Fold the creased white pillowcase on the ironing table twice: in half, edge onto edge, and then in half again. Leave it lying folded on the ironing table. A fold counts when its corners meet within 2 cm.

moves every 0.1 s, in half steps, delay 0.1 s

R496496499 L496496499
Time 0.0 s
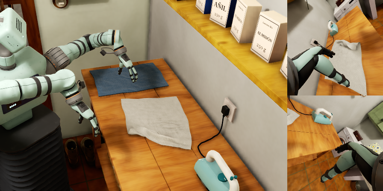C537 R454708482500600500576500435081t513490603i518589604m503590605e381648449 L488714584500600500425500566081t513510603i518411604m503411605e433703653

L497498497
L497500487499504502500
L498504468497510503500
R498498499 L499508450494516507500e536498482
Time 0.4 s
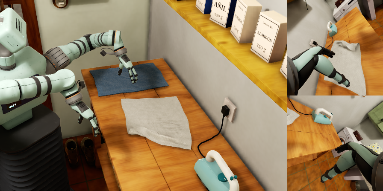C537 R454708482500600500576500435081t513490603i518589604m503590605e381647449 L488715582499600500426499568081t513510603i518411604m503411605e433702653

L495512433496520509500e550496474
L492514419495524511500e555484471
Re502502501 L490516413496526514500e561474464
Re502500501 L486516410498526514500e565466457
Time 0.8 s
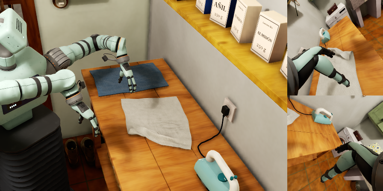C537 R454708482500600500576500435081t513490603i518589604m503590605e381648449 L487719566490599497439496579081t513510603i518411604m503411605e444700648

L487516416501524513500e562456454
L490518427504520509500e551442455
L497516441506512508500e540432457
L508512461509504504500e530428458
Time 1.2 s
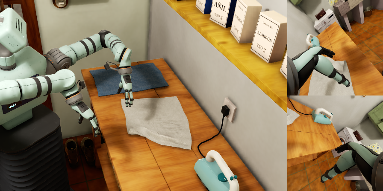C537 R454708482500600500576500435081t513490603i518589604m503590605e381648449 L485723549481598503453488587081t513510603i518411604m503411605e457689638

L525506482510496501500e515424465
L540498504509488496500e499416471
L551488526506480491500e482416481
L560478547503474488500e467422491
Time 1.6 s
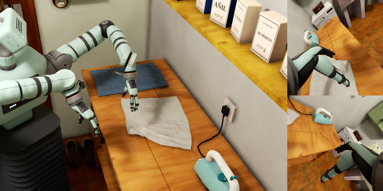C537 R454708482500600500576500435081t513490603i518589604m503590605e381648449 L493725547481598510448482584081t513510603i518411604m503411605e460671629

L564468564502470486500e459432498
L563458574500468484500e455446505
L556458579498468483500e454458509
L547458581496468484500e456466511
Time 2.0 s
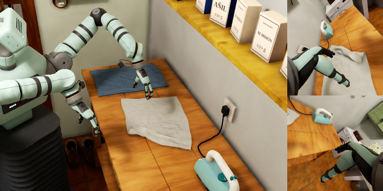C537 R454708482500600500576500435081t513490603i518589604m503590605e381648449 L508717561489599506429488569081t513510603i518411604m503411605e451655629

L536460576495472486500e460476512
L527466563497478489500e466484510
L516476548498484491500e478492507
L509484529499490496500
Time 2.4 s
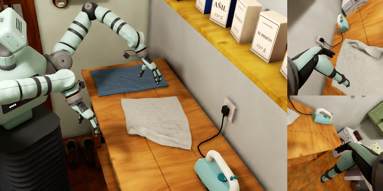C537 R454708482500600500576500435081t513490603i518589604m503590605e381648448 L516710576498600500416498554081t513510603i518411604m503411605e441649631

L501490511499496498500
L498496501
hold
hold
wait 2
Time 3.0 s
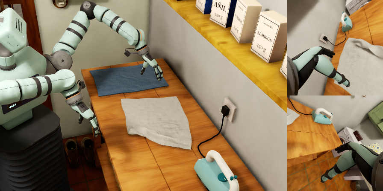C537 R454708482500600500576500435081t513490603i518589604m503590605e381648449 L517709578500600500414500552081t513510603i518411604m503411605e439648632

L494496498
L492494500
hold
hold
hold
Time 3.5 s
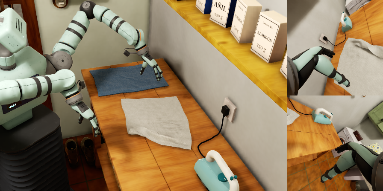C537 R454708482500600500576500435081t513490603i518589604m503590605e381648449 L517709578500600500414500552081t513510603i518411604m503411605e438647632

L498496499
R497500503502500501500
R495504511508502502500e505504503
R494510523518506503500e509504506
R493516535528510505500e508508502
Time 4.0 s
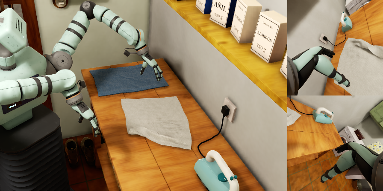C537 R454709484499600505575504434081t513490603i518589604m503590605e381648449 L517709578500600500414500552081t513510603i518411604m503411605e439648632

R492520547535512509500e514514504
R491522560544516512500e515516504
R489520572552522514500e517520505
R490516584561528518500e519524505
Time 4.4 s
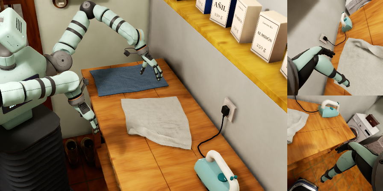C537 R453714497493594534566530431081t513490603i518589604m503590605e384650450 L517708578500600500414500552081t513510603i518411604m503411605e439647632

R492506595569534522500e521524508
R496492602574542526500e522524510
R504480604579548531500e521528508
R512466604583556538500e525536509
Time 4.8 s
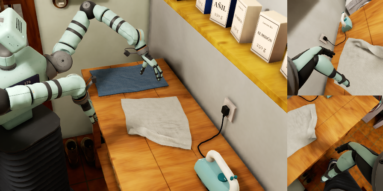C537 R452714520496562578537574444081t513490603i518589604m503590605e388655451 L517709578500600500414500552081t513510603i518411604m503411605e439647632

R525452595587562546500e526538511
R538442582588566552500e524536510 Le504502499
R551438567588570560500e522540510
R564438548588572568500e524544512
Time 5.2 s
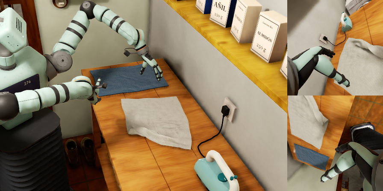C537 R461702541528506596487599497081t513490603i518589604m503590605e393661454 L517709578500600500414500552081t513510603i518411604m503411605e439647632

R573444528588574575500e521540514
R578458508586572581500e519542513
R581476490583570584500e519542515
R578496479581566587500e518542517
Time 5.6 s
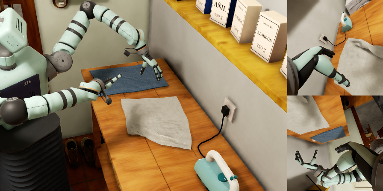C537 R480691545579486560456556570081t513490603i518589604m503590605e397669457 L517709578500600500414500552081t513510603i518411604m503411605e439647632

R569514473578562589500e516540517
R557532472574556590500
R544546472570552587500
R531554477565548583500
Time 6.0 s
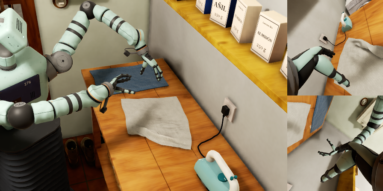C537 R495697538594526521484482597081t513490603i518589604m503590605e401677461 L517709578500600500414500552081t513510603i518411604m503411605e438647632

R517556484560542580500
R506556491555536574500e508524519
R498552499549530567500e506528516
R491546502541526558500e507520514
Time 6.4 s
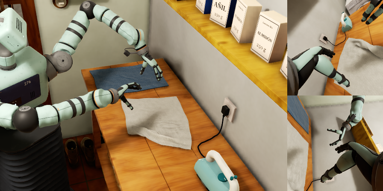C537 R499712535570570517535447577081t513490603i518589604m503590605e403684464 L517708578500600500414500552081t513510603i518411604m503411605e438647632

R488538505534522550500e505514514
R486528507527516540500
R486520507519510530500
R488512505514508518500
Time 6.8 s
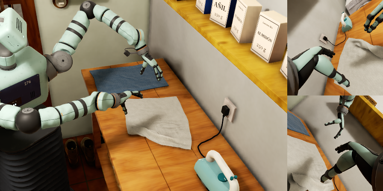C537 R496721536545585527564448556081t513490603i518589604m503590605e404687466 L517709578500600500414500552081t513510603i518411604m503411605e438647632

R493502502506504508500
R494498500501500502500
hold
hold
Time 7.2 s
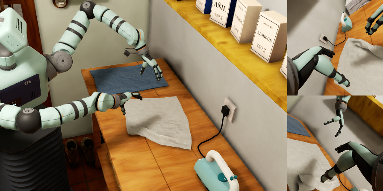C537 R495723537540587530569450552081t513490603i518589604m503590605e404688467 L517709578500600500414500552081t513510603i518411604m503411605e439647632

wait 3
R492494500
R492492500
hold
hold
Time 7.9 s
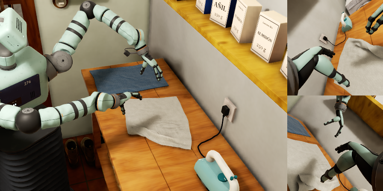C537 R495722537540587530569450552081t513490603i518589604m503590605e404687467 L517709578500600500414500552081t513510603i518411604m503411605e439647632

R494498500
R494506500e502526499 L498504499e507510498
R496522499e506558493 L499520498502500501500e507524496
R498538499502500501500e508580492 L499536498e506536491
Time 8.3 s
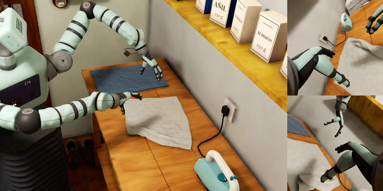C537 R495723537540587530569450553081t513490603i518589604m503590605e404689466 L517709578500600500414500552081t513510603i518411604m503411605e439648632

R501548498e510588492 L499548498e504540491
R499548498e510582492 L499548498e503540490
R496540501500500500500e510572492 L496540499e503540490
R494532500e512564493 L496532501e500540492
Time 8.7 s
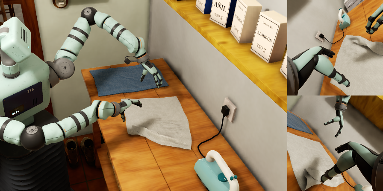C537 R495734536539587531569450552081t513490603i518589604m503590605e405708464 L518720578499600501414499552081t513510603i518411604m503411605e439656630

R493530502e512560493 L496530501500500500500e500542492
R496532501e512564493 L496530501e500544494
R496530501e512564495 L496530501e498544493
R495518503e514556495 L495518503e491542494
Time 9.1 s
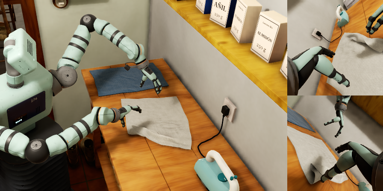C537 R495742537539587531569450552081t513490603i518589604m503590605e408722461 L517729578499600500414499552081t513510603i518411604m503411605e438665628

R495500503499500498500e511536499 L493500502498500500500e492530498
Le500512502
hold
hold
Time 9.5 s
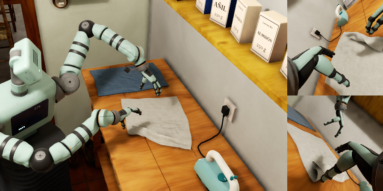C537 R495744537540587530569450552081t513490603i518589604m503590605e410730460 L517731578500600500414500552081t513510603i518411604m503411605e435671628

hold
R501508502t500502501i500498501m500497500 Lt500498501i500502501m500503500
R505512505t500508501i500492501m500492500 Lt500492501i500508501m500508500
R506512508500502500500t500511501i500489501m500488500 Lt500489501i500511501m500512500
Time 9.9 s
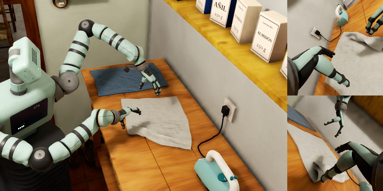C537 R495745537540587530569450552081t513490603i518589604m503589605e410731461 L517731578500600500414500552081t513510603i518411604m503411605e436670628

R506512510t500512500i500488500m500488500 Lt500488500i500512500m500512500
Rt500512500i500489500m500488500 Lt500488500i500511500m500512500
R498500501t500512500i500489500m500488500 Lt500496500i500502500m500502500
Rt500514500i500488500m500488500 Lt501481499i500512500m500507500
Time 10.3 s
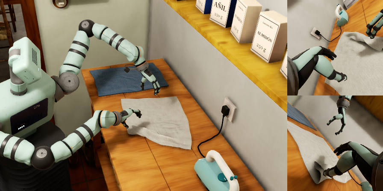C537 R497748539540587530569450552059t513504604i518574605m503575605e410732464 L517731578500600500414500552058t513496604i518426605m503425605e436670628

Rt500504500i500496500m500495500 Lt500496500i500504500m500504500
Rt500511498i500494499m500497499
Rt499500500i500497500m500498500
Rt500503500i500496500m500495500 Lm500501500
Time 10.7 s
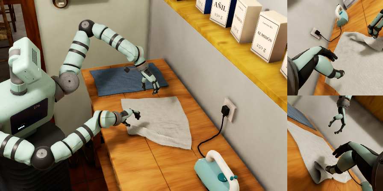C537 R497748539540587530569450552039t513514604i518565605m503565605e410732464 L517731578500600500414500552044t513488605i518432606m504431605e436670628

Rt501510499i500492499m500496500
Rt503527492i499482495m500491497
R498500500t500503500i500497500m500498500
R501512502t499492502i500506502m500501501e502494507
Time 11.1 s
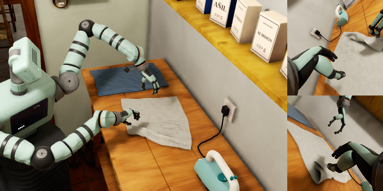C537 R497748539540587530569450552019t513526603i517555604m504560604e410732464 L517731578500600500414500552046t513490605i518431606m504431605e436670628

R504524507e504488509
R504530509e505488512
R504530507i500502500e505492512
R502524507e505492512
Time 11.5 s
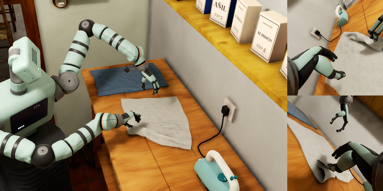C537 R498753540540587530569450552028t512520605i517560606m503560605e411730465 L517731578500600500414500551046t513490605i518431606m504431605e436670628

R502516507t500501500i500498500m500498500e505492512
R502508507e505490514
R502504507t500504500i500496500m500497500e505488514
R500502506m500499500e505488514
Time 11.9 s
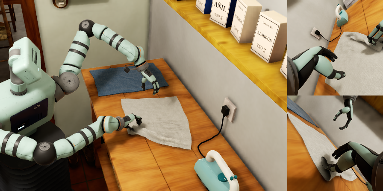C537 R500758542540587530569450552028t512519605i517559606m504559605e412728467 L517731578500600500414500552046t513490605i518431606m504431605e436670628

R499502504t501508498i500494498m500497499e504490509
R497502503t500504500i500494500m500495500e502490507
R494502500t500504500e503492503
R492502498i500497500m500496500e500494498
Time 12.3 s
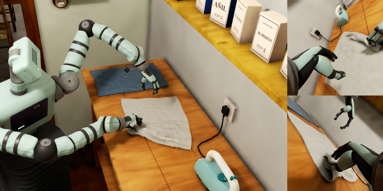C537 R501759543540587530569450552017t513525604i517553605m504556605e412726469 L517731578499600500414500552046t513490605i518431606m504431605e436670628

R491500496t500504500i500494500m500495500e499496496
R491498496t500504500i500494500m500495500
Rt500504500m500495500
Rt500504500i500494500m500495500
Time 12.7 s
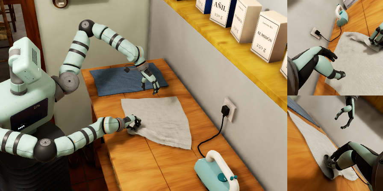C537 R500760542540587530569450552008t513529604i517548606m504550605e412725467 L517731578500600500414500552046t513490605i518431606m504431605e436670628

Rt500504500i500494499m500495500
Rt500504500i500493499m500495500
R496498501t500505500i500494498m500495500
Rt500505500m500495500
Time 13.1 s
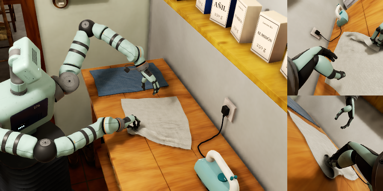C537 R500760542540587530569450552000t513532605i517541605m504544605e412725467 L517731578499600500414500552046t513490605i518431606m504431605e436670628

Rt500506500m500495500
Rt500508499
R494494499t501510497i499495498m500497498
R489492493t502519493i498488494m501493496
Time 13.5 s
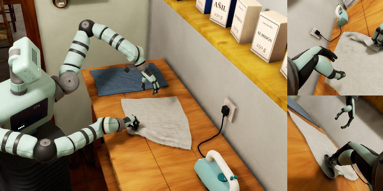C537 R500760542540587530569450552000t512534606i518542605m503540606e412726467 L517731578500600500414500552046t513490605i518431606m504431605e436670628

R486488490i498488494m501494496
R489484495t501509497i499495498m500500499
R492484498t500502499i497501500m499502500
Rt500491500i497510501m499510501
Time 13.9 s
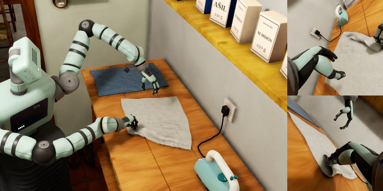C537 R498758541540587530569450552000t513538605i521539604m504540605e412725465 L517731578500600500414500552046t513490605i518431606m504431605e436670628

R498494501t500486500i499514501m500514500
R498494501t501485499i500515500
Ri499510500m500510499
Rt500494500
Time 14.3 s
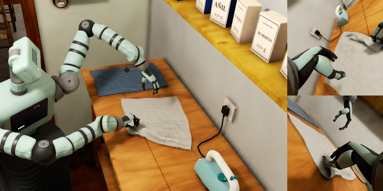C537 R498757541540587530569450552014t513527605i519553606m504552606e412725465 L517731578500600500414500552046t513490605i518431606m504431605e436670628

hold
hold
R494496499500500502500t500501500 Lt500499500m500501500
R492488492499504506500t500495500i500505500m500505500 Li500502500m500502500
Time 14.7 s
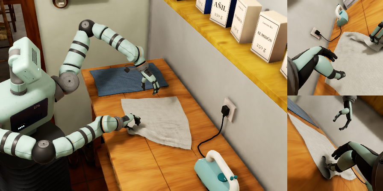C537 R498757541540587530570450552024t513521605i518557605m504557605e412725465 L517731578500600500414500552046t513490605i518431606m504431605e436670628

R488476481496510509500t500490500i500511500m500511500 Lt500489499i500507499m500504499
R481464460495516513500t500489500 Lt500498500i500502500m500502500
R474458440494518515500t500493500i500507500 Lt500494500i500504500m500503500
R469460426494518517500 Lt501480495i500514497m500508498
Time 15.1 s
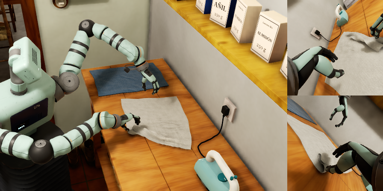C537 R495752534535591524578458547043t513512605i518567605m504567605e411720461 L517731578499600500414500552037t513485604i518435605m504434605e436670628

R467464416493518519500 Lt500497500i500503500m500501500
R469468410491518518500e472450446 Lt500505500i500497500m500500501
R469474408492518516500e471452450 Lt499511502m500497501
R470480406494518517500
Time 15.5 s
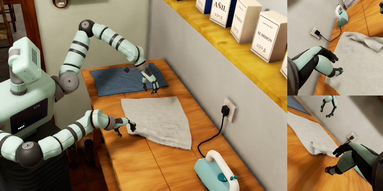C537 R489745515526596515588471537046t513510605i518568605m504568605e406711448 L517731578499600500414500552030t513481604i518439605m504437605e436670628

R470484404493520519500
R470486404491520518500
R472490406493518519500
R475492411493518519500
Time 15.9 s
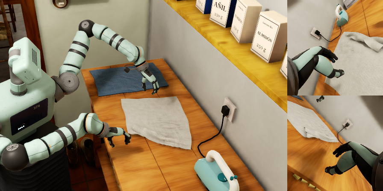C537 R482743493514599507596484524046t513510605i518568605m504568605e398703437 L517731578500600500414500552036t513485605i518436605m504436605e436670628

R477494420491518518500
R482496442492516516500
R488496464495512511500
R494496482497508505500
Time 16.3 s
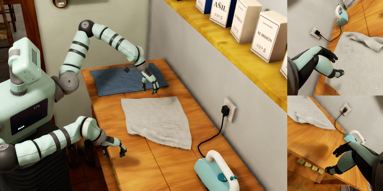C537 R478742478502600501599498512046t513510605i518569605m504568605e393698432 L517731578500600500414500552036t513485605i518436605m504436605e436670628

hold
R498498501500500502500
hold
R496496499
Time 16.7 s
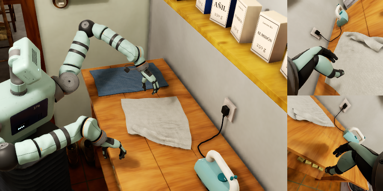C537 R478742477500600500599500510046t513510605i518569605m504568605e393697433 L517731578500600500414500552036t513485605i518436605m504436605e436670628

R496496499
L496500491504506501500
L493508471510520502500
L489520446515538506500e553508484
L482532423520556511500e575516473
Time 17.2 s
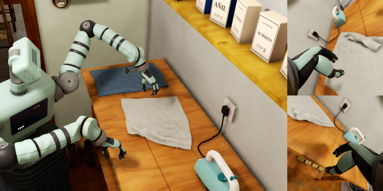C537 R478742477500600500599500510046t513510605i518569605m504568605e393697433 L516732576499600503418497557036t513485605i518436605m504436605e438671628

L471542408521572514500e591536473
L460546404515584514500e597558475
L454544412506588516500e592574480
L450538428496588516500e582592485
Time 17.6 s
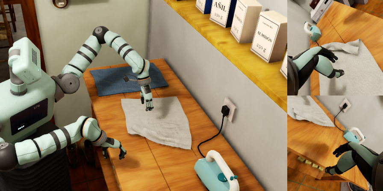C537 R478742477500600500599500510046t513510605i518569605m504568605e393697433 L511741557496598520459480589036t513485605i518436605m504436605e456678622

L453528449485584511500e563606497
L462518470477574509500e546606505
L473510493474558506500e528600511
L481506503477544502500e513584514
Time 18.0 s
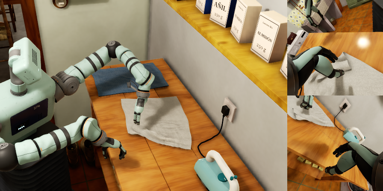C537 R478742477500600500599500510046t513510605i518569605m504568605e393697433 L502749544498599514522487597036t513485605i518436605m504436605e470698621

L489504512482528500500e506564510
L492500508488516499500
hold
hold
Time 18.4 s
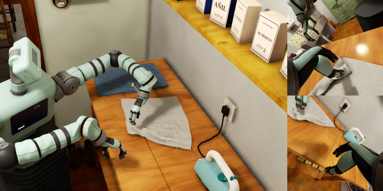C537 R478742477500600500599500510046t513510605i518569605m504568605e392697433 L500750545500600500545500589036t513485605i518436605m504436605e471711624

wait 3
L497496503
hold
L495496503
hold
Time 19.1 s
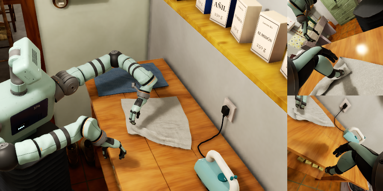C537 R478742477500600500599500510046t513510605i518569605m504568605e393697433 L500750545500600500545501589036t513485605i518436605m504436605e471711624

hold
L498514501500508500500t500502500i500498500m500498500
L500534500500514500500
L500538498500510500500t500502500
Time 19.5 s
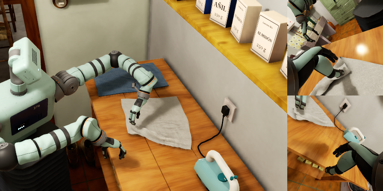C537 R478742477500600500599500510046t513510605i518569605m504568605e393697433 L500752545500600500547500588036t513485605i518436605m504436605e471712623

L498536500
L496526501
L496514501
L496506501
